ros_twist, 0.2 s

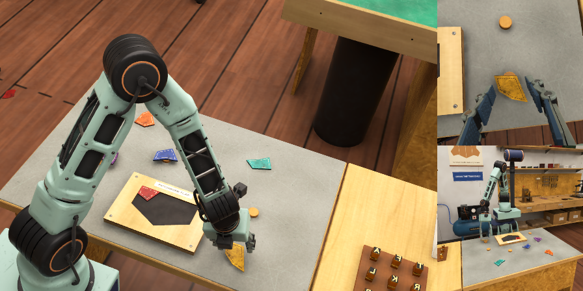R 338 -293 57, 36 -12 -93, 16 -97 19, 60. Base. Camera -469 -412 1209, 68 17 -71, 34 -94 10

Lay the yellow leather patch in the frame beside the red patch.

twist: {linear: {x: 0.007, y: 0.004, z: -0.046}, angular: {x: 0.03, y: 0.00, z: 0.00}}
gripper: {position: 0.060}
cmd_vel: {linear: {x: 0.000, y: 0.000}, angular: {z: 0.00}}
